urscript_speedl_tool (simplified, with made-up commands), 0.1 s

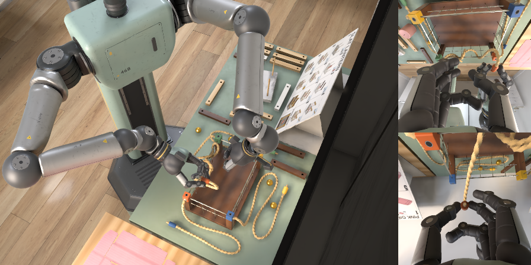R -60 1236 586, 76 54 -36, 42 1 91, 11, tips 0 -15 144, 23 24 147, 0 14 148, -23 -21 97. L 28 1188 632, -37 90 24, -56 -1 -83, 14, tips 0 16 145, 23 -19 147, 0 -16 147, -23 22 98. Base. Camera 1442, -5 85 52, 100 6 0

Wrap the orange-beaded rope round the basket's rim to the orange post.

right: speedl(in_tool([0.004, 0.001, 0.007, 0.00, 0.00, 0.00]), a=5)
right: rq_move(255)
right: set_thumb([0.000, 0.000, 0.000])
right: set_index([0.000, 0.000, 0.000])
right: set_middle([0.000, 0.000, 0.000])
right: set_ring([0.000, 0.000, 0.000])
left: speedl(in_tool([-0.002, 0.000, -0.003, 0.00, 0.00, 0.00]), a=5)
left: rq_move(226)
left: set_thumb([0.000, 0.000, 0.000])
left: set_index([0.000, 0.000, 0.000])
left: set_middle([0.000, 0.000, 0.000])
left: set_ring([0.000, 0.000, 0.000])
set_base([0.000, 0.000, 0.00])
